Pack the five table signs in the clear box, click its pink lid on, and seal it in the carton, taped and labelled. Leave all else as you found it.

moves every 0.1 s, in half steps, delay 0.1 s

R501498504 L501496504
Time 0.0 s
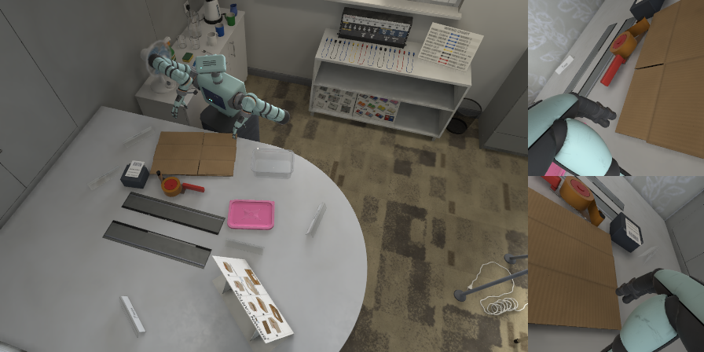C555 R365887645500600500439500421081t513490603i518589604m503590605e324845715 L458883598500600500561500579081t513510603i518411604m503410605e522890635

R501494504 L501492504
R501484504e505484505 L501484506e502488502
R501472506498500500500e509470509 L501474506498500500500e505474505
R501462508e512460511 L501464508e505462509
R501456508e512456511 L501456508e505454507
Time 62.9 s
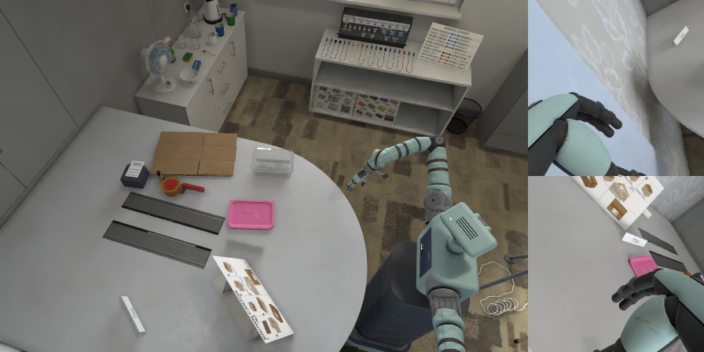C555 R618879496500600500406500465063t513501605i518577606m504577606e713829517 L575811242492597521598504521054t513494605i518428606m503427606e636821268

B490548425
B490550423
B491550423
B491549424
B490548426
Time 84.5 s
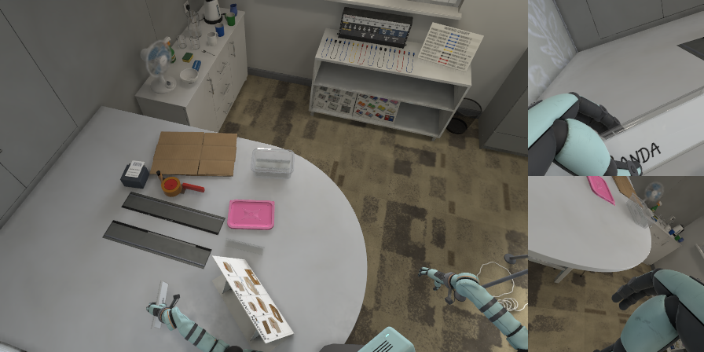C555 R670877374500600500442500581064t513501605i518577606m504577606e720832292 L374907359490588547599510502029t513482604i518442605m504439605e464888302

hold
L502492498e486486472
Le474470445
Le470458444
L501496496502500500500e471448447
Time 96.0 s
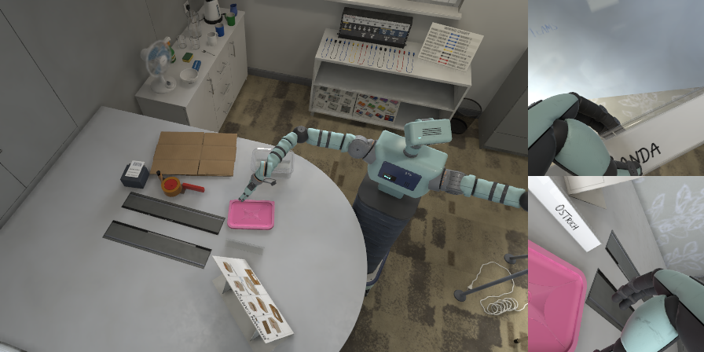C555 R469889486469593521443500418064t513501605i518577606m504577606e536846556 L781823369460591488467498595029t513482604i518442605m503439605e782826454

B485458568
B485461564
B486464559
B487466554
B488470549
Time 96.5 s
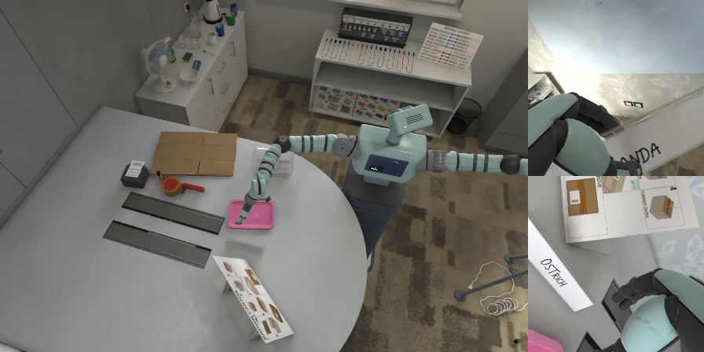C555 R465889456465593513464500407064t513501605i518577606m504577606e515846540 L797823417464591479446498584029t513482604i518442605m503439605e777826500

B490474544
B491477538
B492481532
B494485525
B495489518
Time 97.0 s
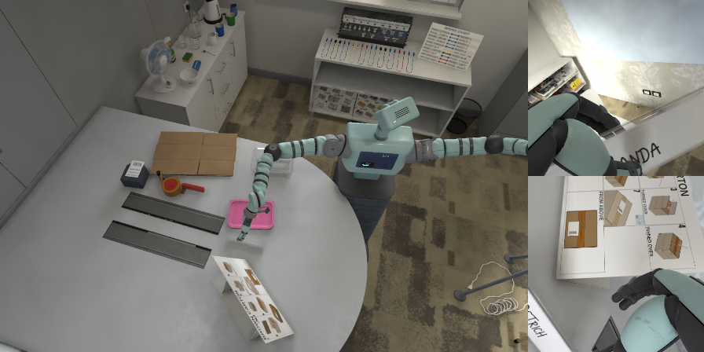C555 R467889439464593508477500403064t513501605i518577606m504577606e506846530 L800822444467591475435498576029t513483604i518442605m503439605e771826522

B497493512
B499496506
hold
hold
hold
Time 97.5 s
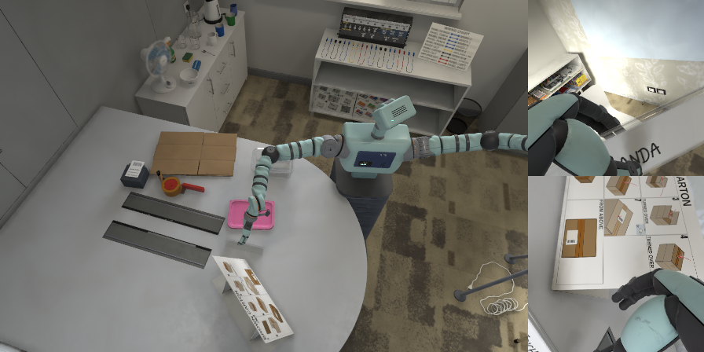C555 R468889435463593507480500402064t513501605i518577606m504577606e503846526 L801823450468591474433498574029t513482604i518442605m503439605e768826529

hold
hold
hold
R499524506499502492500t500503500i500497500m500497500
R499552508496504484500i500499500m500499500
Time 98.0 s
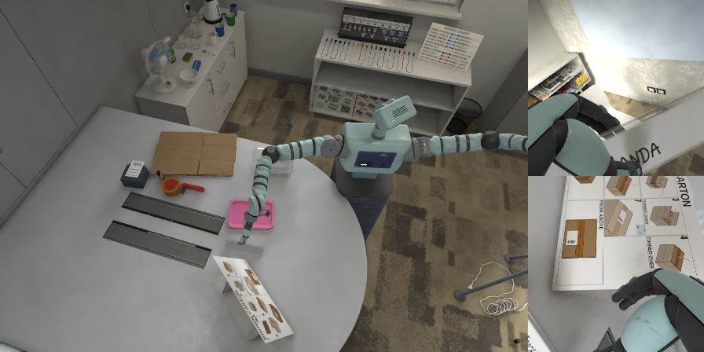C555 R468891435465594507479500402062t513502605i518577606m504577606e503847526 L801823450468591474433497574029t513482604i518442605m503439605e768826529

R501560508496504482500t500501500m500498500
R501558508496504482500t500502500i500499500
R501556508496504482500t500507500i500496500m500497500
R501558508496502486500t500504500i500497500m500496500
R499554506499502492500t500504500i500496500m500495500
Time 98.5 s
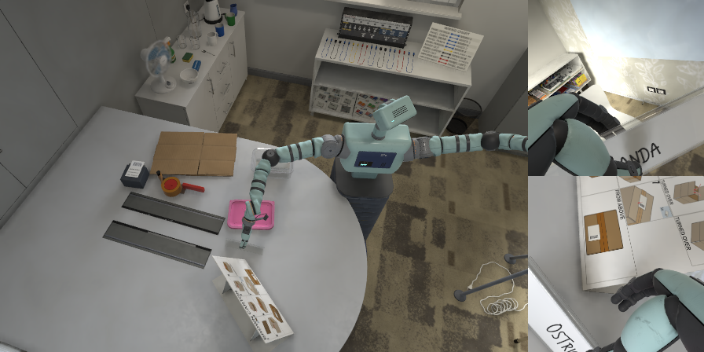C555 R469909437481598504476500403053t513508605i518573606m504573606e503854527 L801823450468591474433497574029t513482604i518442605m503439605e768826529

R499552504499502496500t500501500i500500499m500499500
R500550502t500507500i500496500m500498500
R500544502t499500500i501500500m500499500
R500526502t500505499i500496500m500497499
Rt500497500i500499500m500499500
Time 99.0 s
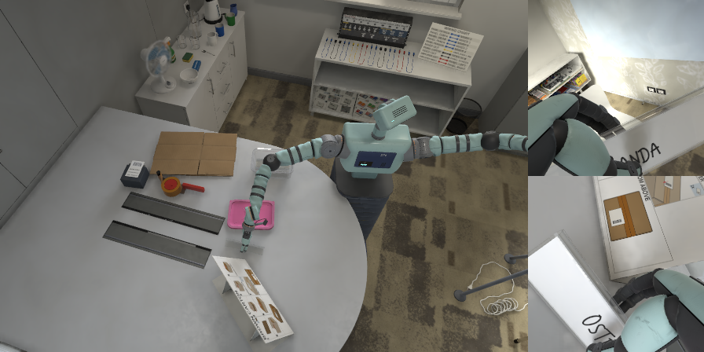C555 R469921437483598505475500403046t513511605i518570605m504570605e504861525 L801823450468591474433497574029t513482604i518442605m503439605e768826529

hold
Rt500502500i500497500m500498500
R500496502500500498500t500505500i500495500m500495500
Ri500495500m500495500
Rt500504500i500495500m500495500
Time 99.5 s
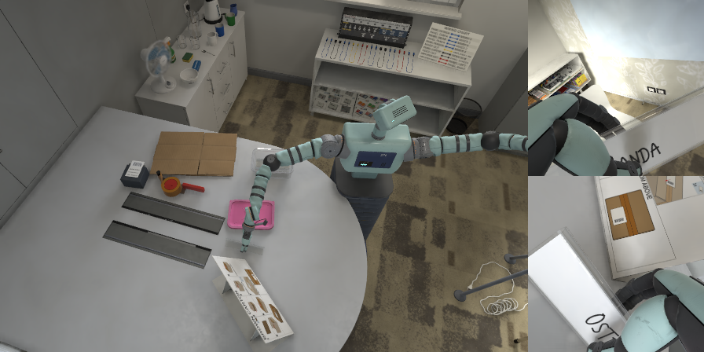C555 R469921437484599505475500403039t513514605i518565605m504565605e504861525 L801823450468591474433497574029t513482604i518442605m503439605e768826529

Rt500504500i500495500m500495500
Rt500504500i500495500m500495500
Rt500504500i500495500m500495500
Rt500499500i500500499m500495500
Rt500503499i500498499m500499499
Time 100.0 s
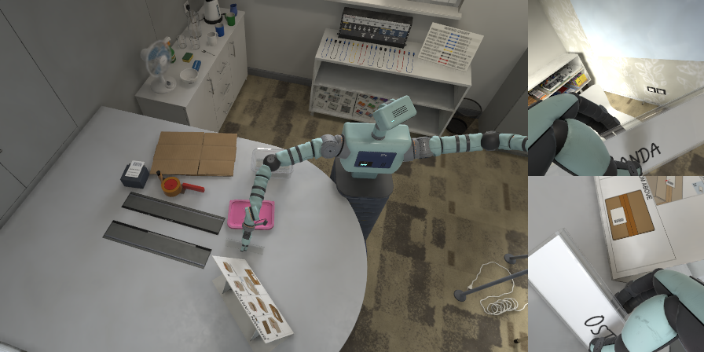C555 R469921437484599504475500403031t513516605i518560605m504559606e504861525 L801823450468591474433497574029t513482604i518442605m503439605e768826529

Rt500509498i500495499m500499499
Rt501515497i500492499m500498499
Rt501514497i500491499m500496499
R500492500i499491498m500495499
R498460500i499490498
R498424502
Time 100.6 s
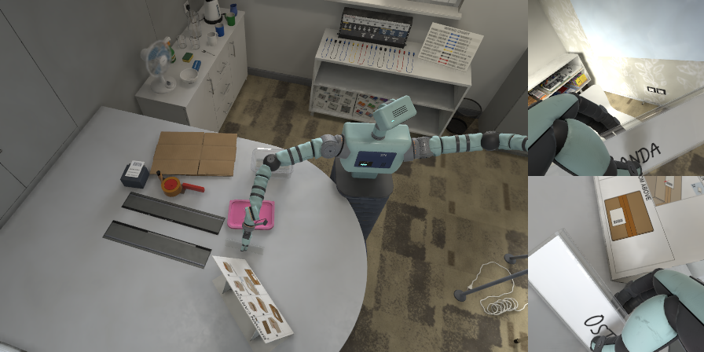C555 R469918437484599504475500403028t513519604i517559605m504559605e504860525 L801823450468591474433497574029t513482604i518442605m503439605e768826529

R503410504 L498498502
R508412503500498500500 L492500503500504500500
R519424504500494500500 L480508503500508498500
R531436508500492500500 L466516501498514498500
R548450510500488500500 L447524499498520498500
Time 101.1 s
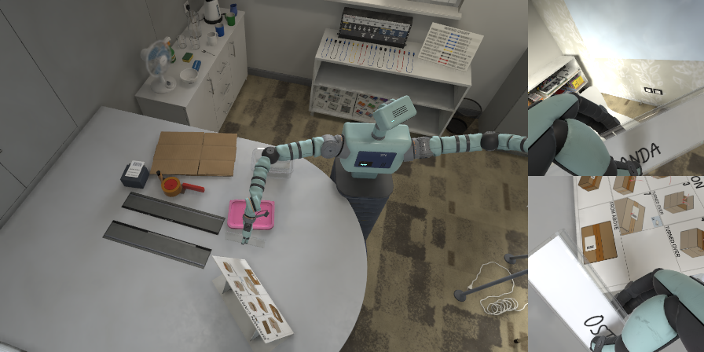C555 R473897437483598504478500402028t513518604i517559605m504559605e502848529 L796825449467591476438499578029t513482604i518442605m503439605e770830531

R562462510500484500500 L433530497499526496500
R572474512500482498500 L419538495499532494500
R581482513500480498500 L408544494497536494500
R584484513500478498500 L406544495497538496500
R586484512502478498500 L404544493499538496500
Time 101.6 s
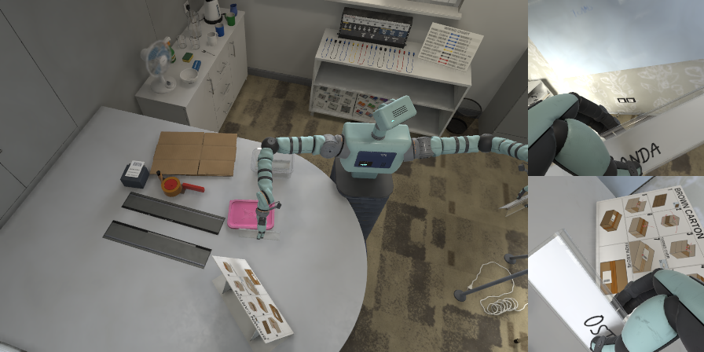C555 R494890440482598500496499400028t513518604i517559605m504559605e502838536 L774837448467593484463503593029t513483604i518442605m503439605e772840536

R586486512502478498500 L404544493499538496500
R586486512500478498500 L404546493497538496500
R586486512500478498500 L404546493497538496500
R586484512500478498500 L404544493499538496500e499498494
R586484512500478498500 L404544495499538494500
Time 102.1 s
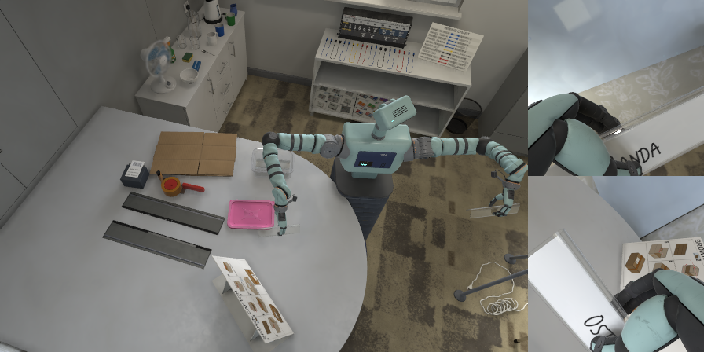C555 R518886443482598497517500401028t513518604i517559605m504559605e503832538 L747851446469595495499505600029t513483604i518442605m503439605e772844536

R587486514502478498500 L404546495497538494500
R586484512502478498500 L404544493497538496500
R586484512500478498500 L402544493497538496500
R586484512500478498500 L402544493497538496500
R586484512500478498500 L402544493497538494500
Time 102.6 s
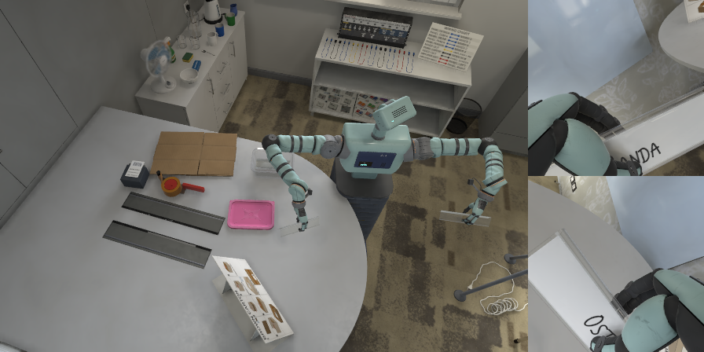C555 R540883447483598494535500406028t513518604i517559605m504559605e503835536 L723863444474596503531506595029t513483604i518442605m503439605e771840531

R584484511500478498500 L402544493497538494500
R584484513500478498500 L404544495497538496500
R584486513500478500500 L408544492495536495500
R578486512500480500500 L412542492495532495500
R550490509500488498500 L443526496498520498500
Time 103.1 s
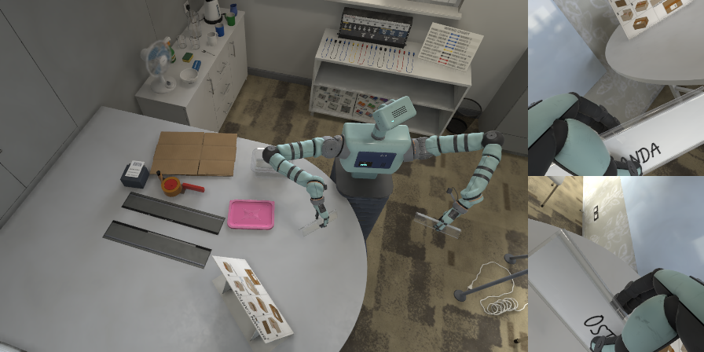C555 R565879450485598490554500416028t513518604i517559605m504559605e504845521 L694877442483598510565504576029t513483604i518442605m503439605e754808511

L484508500
hold
hold
L501496504
L498496500
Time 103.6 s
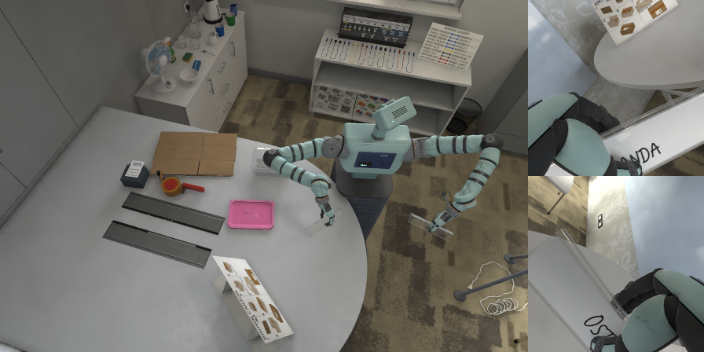C555 R568879450486598490556500417028t513518604i517559605m504559605e504845520 L692879442483598510567504574029t513483604i518442605m503439605e753808509

hold
hold
hold
R501496504
R501496504
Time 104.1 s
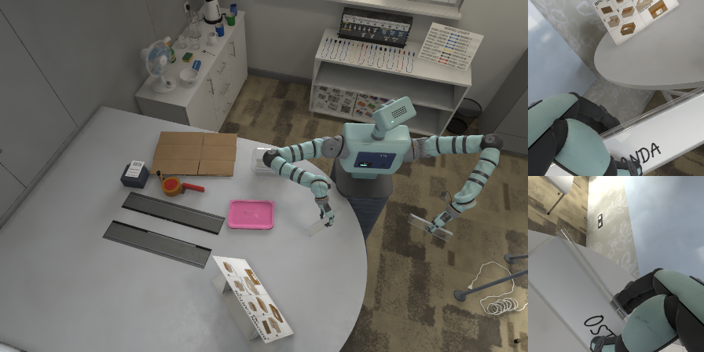C555 R567879450486599490556500417028t513518604i517559605m504559605e504845520 L692879441483598510567504574029t513483604i518442605m503439605e753808509

hold
B499499500
B494496499
B488491498
R495496511500500500500 B483486497
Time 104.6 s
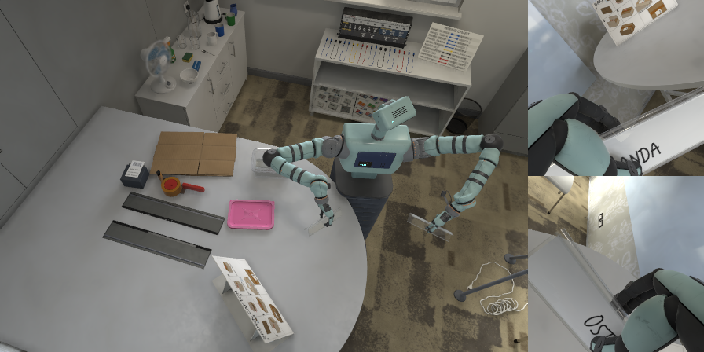C555 R567879451486598490556500417028t513518604i517559605m504559605e503845521 L691879442483598510567504574029t513483604i518442605m503439605e752808510

R492496513 B477482496
B471478494
B466475493
B462471493
B458468492
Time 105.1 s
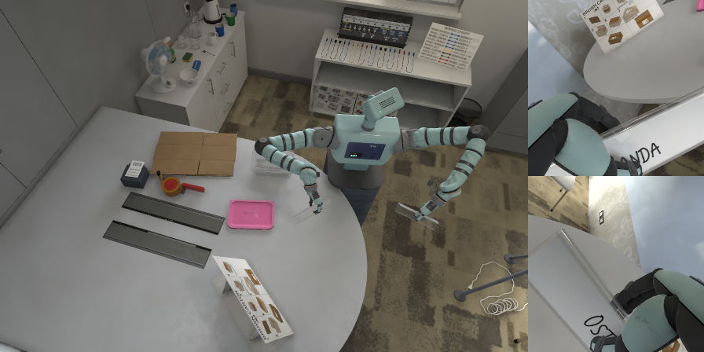C555 R552879472485598491554500416028t513518604i517559605m504559605e490845544 L676879461483598510569504572029t513483604i518442605m503439605e739808527

B453465491
B451462491
B448460491
B446459490
B445459489
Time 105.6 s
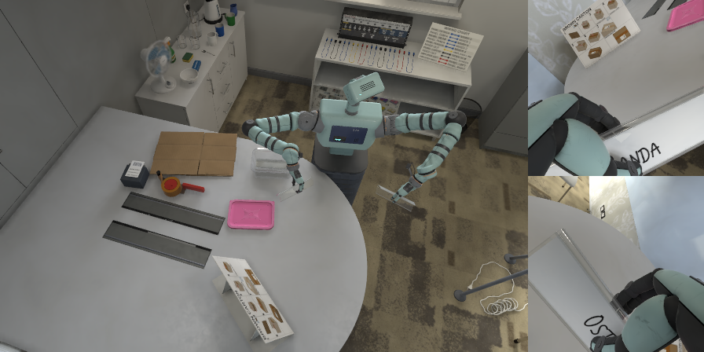C555 R530879505485598491551500414028t513518604i517559605m504559605e472845579 L654879489484598511572504570029t513483604i518442605m503439605e719808553

B445458489
B444458490
B445459490
B447460490
B449461490
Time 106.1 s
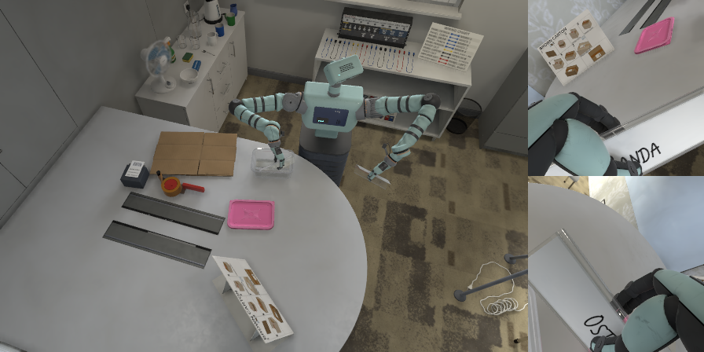C555 R508879542485599492547500412028t513518604i517559605m504559605e453845618 L631879521484598511574504567029t513483604i518442605m503439605e699808582

B452464491
B456467492
B459469493
B463472493
B469476494
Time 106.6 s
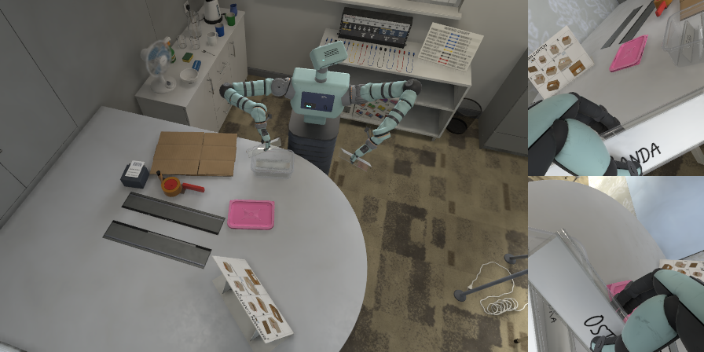C555 R492879572485599492544500410028t513518604i517559605m504559605e439845649 L614879547485598512576504564029t513483604i518442605m503439605e684808605

B474480495
B479484496
Lt500486497i499508498m500506498 B485488497
B491493498
B497497500
